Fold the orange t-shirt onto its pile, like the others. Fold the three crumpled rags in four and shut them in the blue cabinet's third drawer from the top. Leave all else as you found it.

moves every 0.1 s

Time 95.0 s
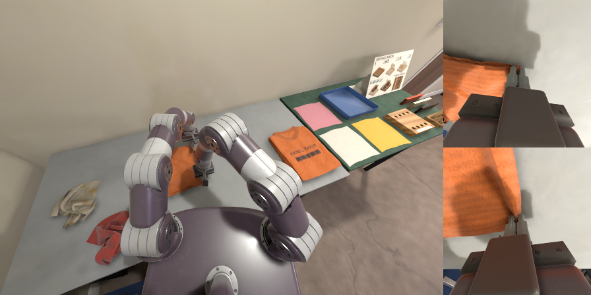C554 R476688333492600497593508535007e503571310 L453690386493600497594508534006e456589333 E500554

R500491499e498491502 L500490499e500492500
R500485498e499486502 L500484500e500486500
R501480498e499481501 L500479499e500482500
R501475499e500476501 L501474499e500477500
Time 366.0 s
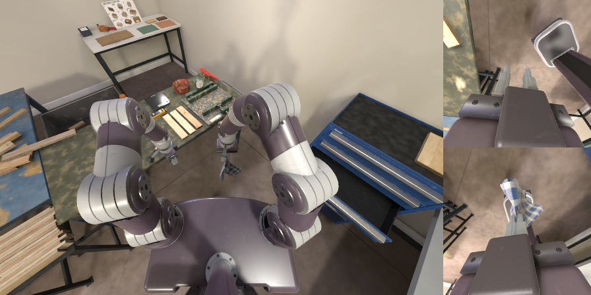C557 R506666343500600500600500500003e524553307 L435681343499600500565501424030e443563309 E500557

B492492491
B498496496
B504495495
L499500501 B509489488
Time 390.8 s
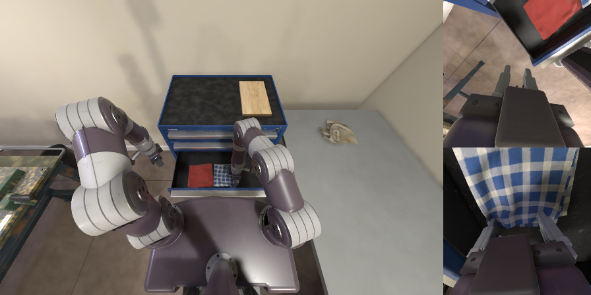C557 R522732341500600500499500600085e524606335 L421674336500600500565500424030e436557302 E500557

hold
R501493500
R501482500500501500493
R502471499500505500500
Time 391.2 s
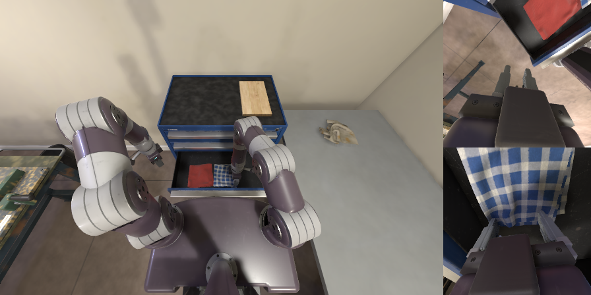C557 R523729340500600500500500600079e524602334 L421674336500600500565500424030e436557301 E500557

R503463498500509500492
R507459497500513500500
R510459497500515500491
R513461497500516500500
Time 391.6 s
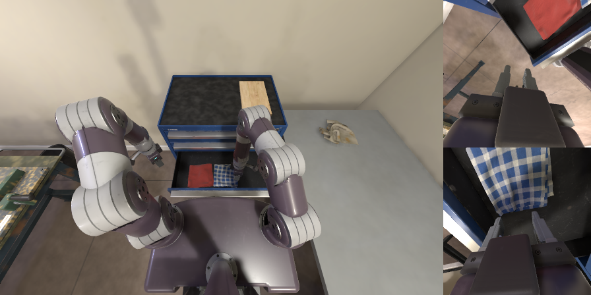C557 R525713340500600500517500599062e527586331 L421674336500600500565500424030e436557301 E500557

R514463496500517500496 L501499500500499500500
R514465495499517500500e514467486 L501499499500495500500
R514467495499517500496e514470486 L502499499500490500500
R514469495499517500500e514472486 L505498498500486500500
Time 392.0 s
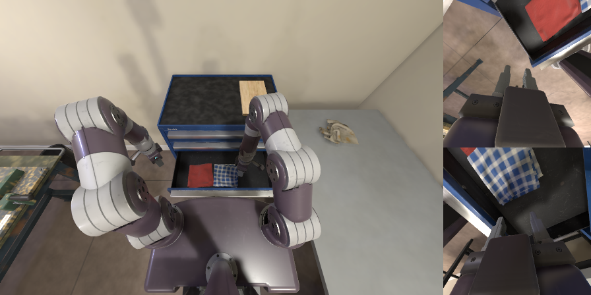C557 R530699339500600500537500593054e533572326 L421673336500600500568500427030e436557301 E500557

R514470496500517500497e513473485 L508496497500484500500
R514471495500517500500 L511496496500484500500
R514471495499516500496 L512494495501484500500
R515472495499516500500 L515494495501483500500
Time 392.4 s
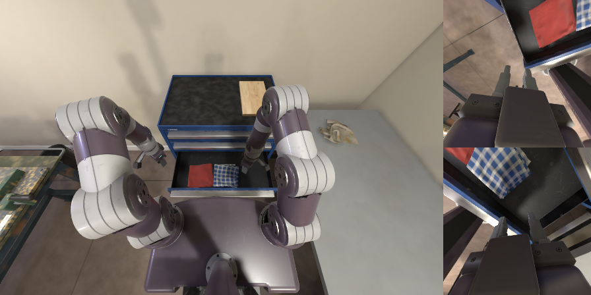C557 R535687337499600501559500581047e539561319 L424673335500600500583500444030e439556300 E500557

R515473495500516499497 L517493495500483500500
R515475494500517499500 L520492494500484500500
R515476494499517500497 L521491493500484499500
R516477494499517500500 L523491492500484499500
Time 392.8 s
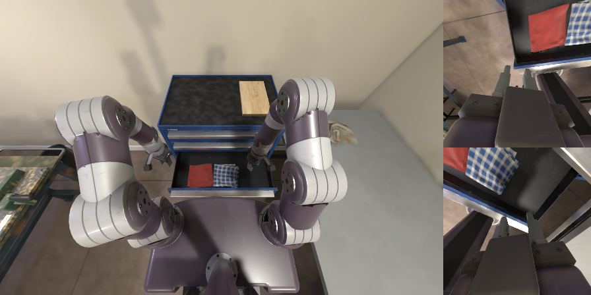C557 R542676335500600500577500564041e544552311 L431670333499600500594501466030e444552296 E500557

R517479494500516500497 L525491492500484499500
R516481494500516500500 L526490492500484499500
R515483494500515499500 L525490492500485499500
R513487495500512499500e504494491 L521492493500488499500e509491496
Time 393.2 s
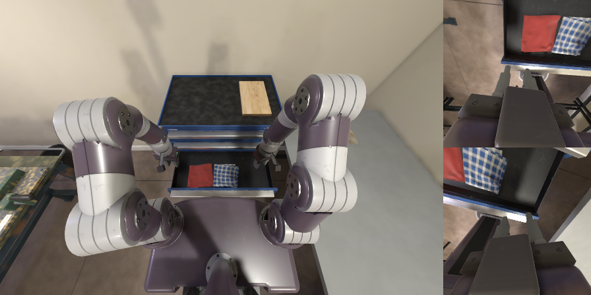C557 R549666333500600500591500542038e548546304 L443665330499600500600501492030e449549292 E500557

R509491496500508500500e505495491 L515494495500491499500
R504495498500504500500e503498495 L508497497
Re501501498 L503499498
R500499499
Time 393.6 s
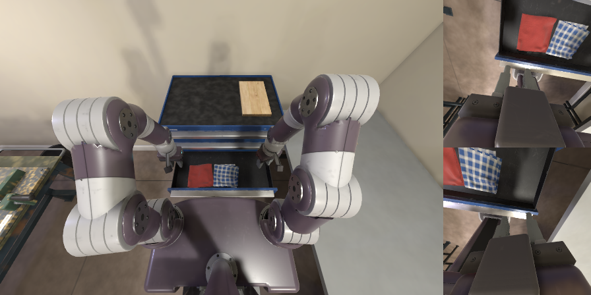C557 R551664332500600500594500535038e550544302 L447664328500600500600500500030e450547291 E500557

hold
hold
hold
R500498499 L500498500e500498502
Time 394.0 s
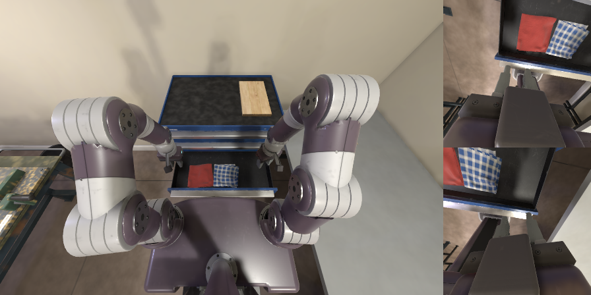C557 R551664332500600500594500535038e550544301 L447664328500600500600500500030e451547291 E500557

R500493499e500493502 L500492500e500492503
R500486499e500486502 L500485499e501485502
R500479499e500479501 L500479499e500479502
R500473499e500475500 L500474499e500475500
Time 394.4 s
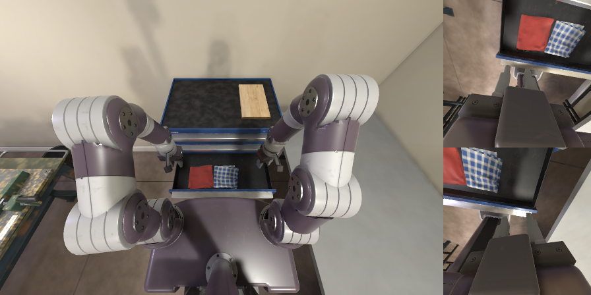C557 R551664332500600500594500535038e550546302 L447664329500600500600500500030e450549291 E500557

R500469499e500472496 L500470499e501473497
R500470499e500473496 L500470498e501473496
R500473499e500475498 L500473498e500475498
R500477499e500478501 L500477499e500477501
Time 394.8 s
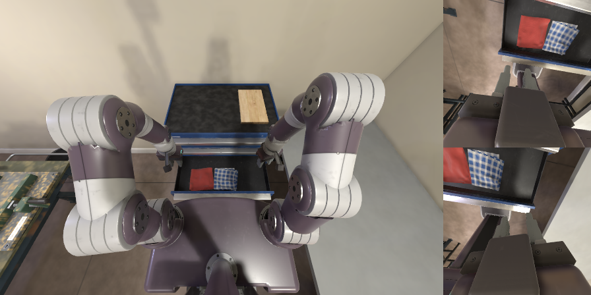C557 R551662332500600500594500535038e550544300 L447662328500600500600500500030e451547290 E500557

R500477499e500478501 L500477500e500478501
R500477499e500478501 L500477500e500478501
R500476499e500477500 L500476499e500477501
R500479499e500479503 L500479499e500478503
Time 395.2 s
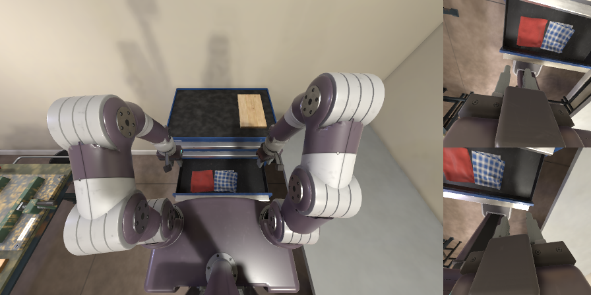C557 R551662331500600500594500535038e550543300 L447662328500600500600500500030e451546290 E500557

R500485499e501483506 L500485499e500482505
R500493499e501492505 L500493499e500491504
hold
hold
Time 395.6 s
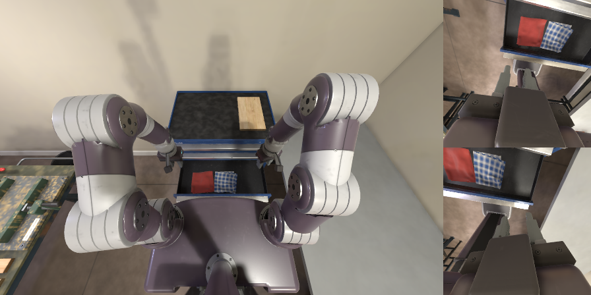C557 R551664331500600500594500535038e550544302 L447664328500600500600500500030e450547292 E500557

L500498499
hold
hold
B501499497
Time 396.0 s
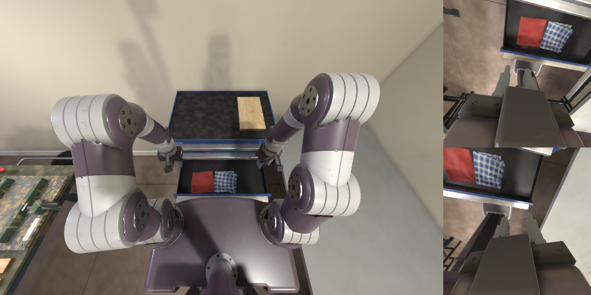C557 R551664332500600500594500535038e550544302 L447664329500600500600500500030e450547292 E500557

B503497492
B505495485
B508492478
B510489471
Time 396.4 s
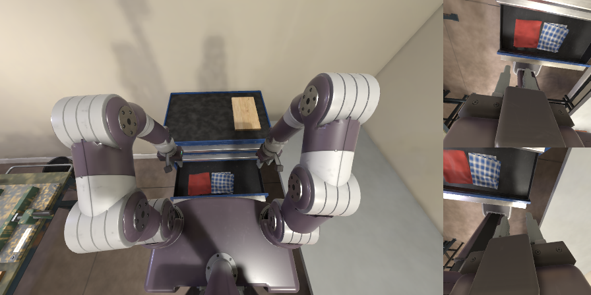C557 R552664332500600500594500535038e549544302 L447664329500600500600500500030e450547291 E500557

B513487464
R502500500 B515485458
B517483453
B518480446
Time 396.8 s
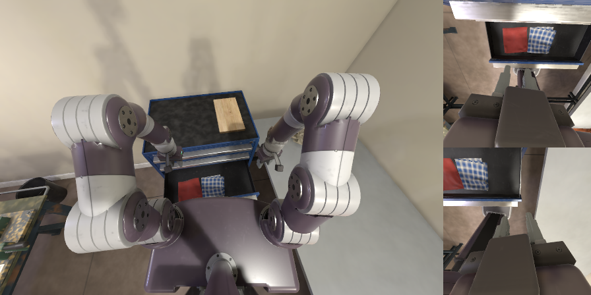C557 R552664332500600500594500535038e548544302 L447664329500600500600500500030e449547290 E500557

B520478441
B522477436
B523475432
B524473427
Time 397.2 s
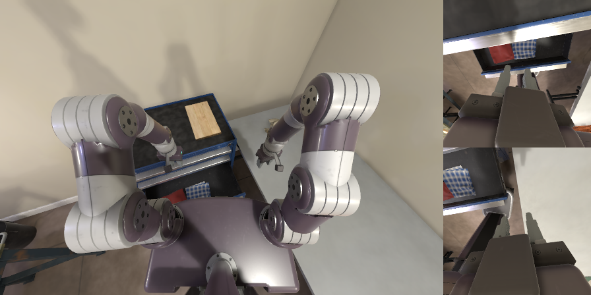C557 R552664332500600500594500535038e548544302 L447664328500600500600500500030e448547289 E500557

B525471424
B527471421
B528469418
B528468416
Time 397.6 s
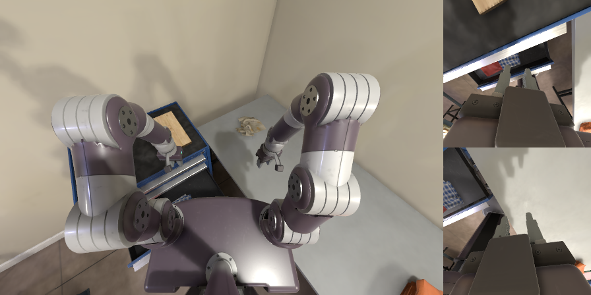C557 R552664332500600500594500535038e550544302 L447664329500600500600500500030e451547292 E500557

B528468414
B528468414
B529467412
B529468414
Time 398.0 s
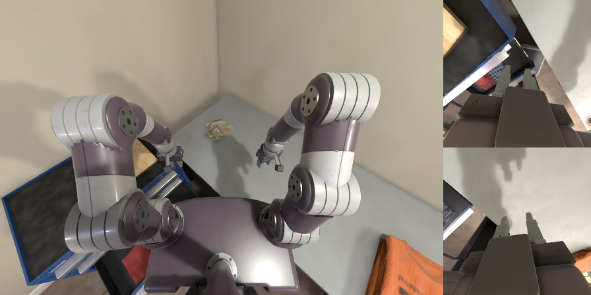C557 R552664331500600500594500535038e547544301 L447664328500600500600500500030e448547288 E500557

B529468415
B528468416
B527469418
B526471421
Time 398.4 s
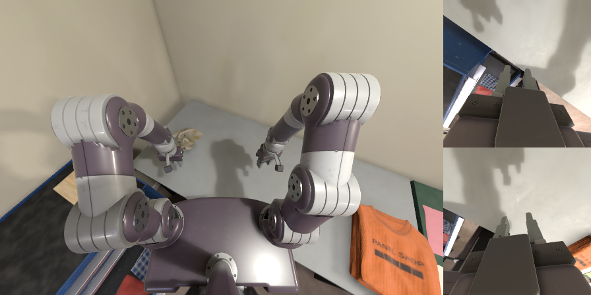C557 R551664331500600500594500535038e547544301 L447664328500600500600500500030e448547288 E500557

B525472424
B525473427
B524474431
B522476436
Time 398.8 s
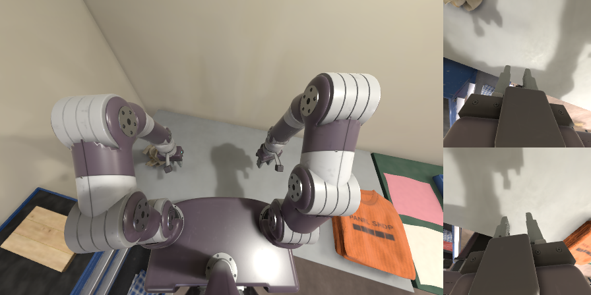C557 R551664331500600500594500535038e547544301 L447664328500600500600500500030e448547289 E500557

B520478441
B518480446
B516483452
B514485458
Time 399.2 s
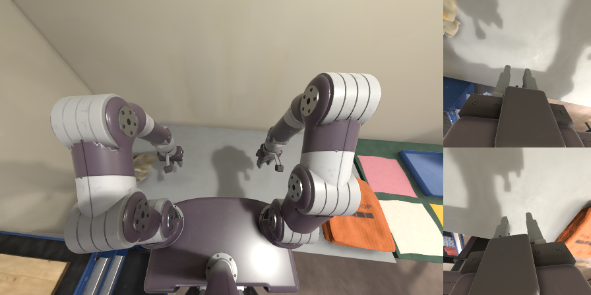C557 R551664331500600500594500535038e548544301 L447664328500600500600500500030e449547289 E500557

B513487464
B511489470
B508492477
B505495485
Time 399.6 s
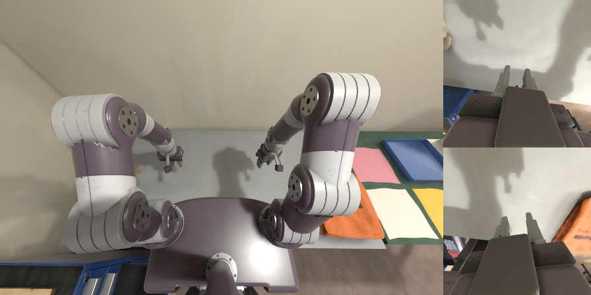C557 R551664331500600500594500535038e549544301 L447664328500600500600500500030e449547290 E500557

B503497491
L498499498500500500500
hold
hold
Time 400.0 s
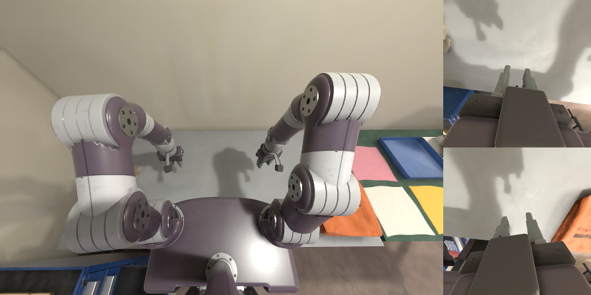C557 R552664332500600500594500535038e550544302 L447664329500600500600500500030e451547292 E500557

hold
hold
hold
L491501502
